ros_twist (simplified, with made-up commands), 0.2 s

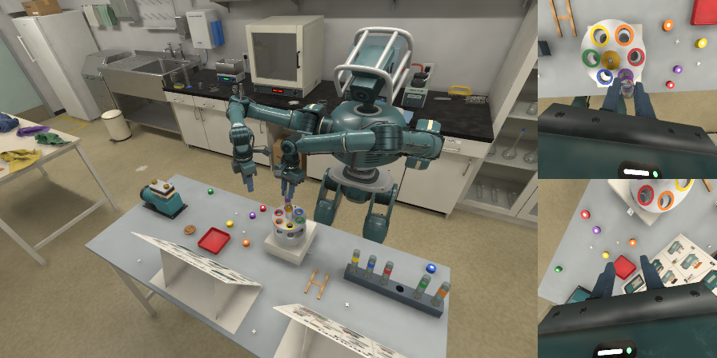R 420 -318 316, 0 -1 -100, 59 80 0, 42. L 346 -193 252, 16 -4 -99, -26 -97 0, 23. Base. Camera 1017 163 943, -66 -42 -63, -49 87 -8

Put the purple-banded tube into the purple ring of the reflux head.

right_twist: {linear: {x: 0.000, y: 0.000, z: 0.000}, angular: {x: 0.00, y: 0.00, z: 0.00}}
right_gripper: {position: 0.042}
left_twist: {linear: {x: 0.000, y: 0.000, z: -0.006}, angular: {x: 0.00, y: 0.00, z: 0.00}}
left_gripper: {position: 0.015}
cmd_vel: {linear: {x: 0.000, y: 0.000}, angular: {z: 0.00}}
